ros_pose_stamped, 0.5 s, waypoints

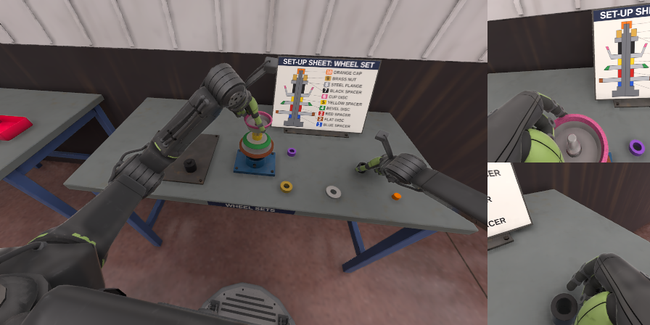R 619 -370 826, 42 31 -86, 59 -81 -1, 33, tips 15 14 124, 15 79 125, 6 44 74, -10 40 66, -21 39 59. L 586 50 1013, 18 -44 -88, -92 -39 0, 60, tips 15 6 125, 15 -94 125, 6 -45 63, -10 -43 56, -22 -42 51. Base. Camera 101 11 1343, 66 11 -74, 17 -99 0
right_pose: {position: {x: 0.6191, y: -0.3696, z: 0.8261}, orientation: {x: -0.916, y: -0.297, z: -0.255, w: 0.086}}
right_gripper: {position: 0.0327}
right_thumb: {thumb_x: 0.0147, thumb_y: 0.0139, thumb_z: 0.1244}
right_index: {index_x: 0.0149, index_y: 0.0795, index_z: 0.1252}
right_middle: {middle_x: 0.0065, middle_y: 0.0437, middle_z: 0.0739}
right_ring: {ring_x: -0.0103, ring_y: 0.0402, ring_z: 0.0659}
right_little: {little_x: -0.0213, little_y: 0.0395, little_z: 0.0593}
left_pose: {position: {x: 0.5864, y: 0.0499, z: 1.0126}, orientation: {x: 0.807, y: -0.535, z: 0.206, w: 0.138}}
left_gripper: {position: 0.0603}
left_thumb: {thumb_x: 0.0147, thumb_y: 0.0059, thumb_z: 0.1246}
left_index: {index_x: 0.0151, index_y: -0.0943, index_z: 0.1254}
left_middle: {middle_x: 0.0065, middle_y: -0.0446, middle_z: 0.0630}
left_ring: {ring_x: -0.0101, ring_y: -0.0431, ring_z: 0.0559}
left_little: {little_x: -0.0218, little_y: -0.0415, little_z: 0.0510}
base: {forward: 0.0000, left: 0.0000, turn_left: 0.000}

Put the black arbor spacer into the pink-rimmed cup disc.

right_pose: {position: {x: 0.6191, y: -0.3693, z: 0.8263}, orientation: {x: -0.916, y: -0.297, z: -0.255, w: 0.086}}
right_thumb: {thumb_x: 0.0148, thumb_y: 0.0139, thumb_z: 0.1244}
right_index: {index_x: 0.0149, index_y: 0.0797, index_z: 0.1252}
right_middle: {middle_x: 0.0065, middle_y: 0.0439, middle_z: 0.0736}
right_ring: {ring_x: -0.0104, ring_y: 0.0401, ring_z: 0.0659}
right_little: {little_x: -0.0209, little_y: 0.0395, little_z: 0.0593}
left_pose: {position: {x: 0.5863, y: 0.0502, z: 0.9823}, orientation: {x: 0.807, y: -0.535, z: 0.207, w: 0.138}}
left_gripper: {position: 0.0454}
left_thumb: {thumb_x: 0.0161, thumb_y: -0.0063, thumb_z: 0.1267}
left_index: {index_x: 0.0157, index_y: -0.0819, index_z: 0.1265}
left_ring: {ring_x: -0.0102, ring_y: -0.0434, ring_z: 0.0557}
left_little: {little_x: -0.0212, little_y: -0.0407, little_z: 0.0516}
base: {forward: 0.0001, left: 0.0001, turn_left: 0.000}
